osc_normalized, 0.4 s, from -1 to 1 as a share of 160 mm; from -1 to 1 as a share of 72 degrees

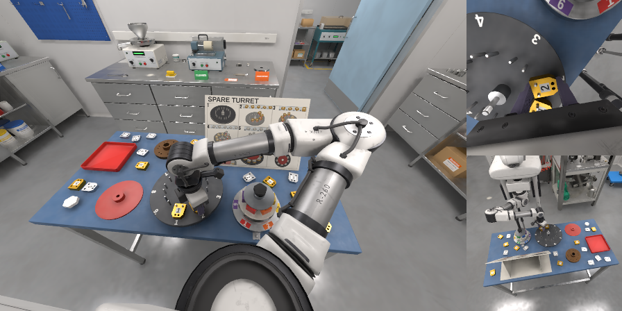R 476 166 60, -2 1 -100, -73 -69 0, 46. Base. Head 8 46. Camera 250 12 553, 69 10 -72, 14 -99 0

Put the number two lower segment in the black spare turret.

[-0.006, -0.001, -0.055, 0.000, 0.000, 0.000, 0.35, 0.000, 0.000, 0.000, 0.000, 0.000]
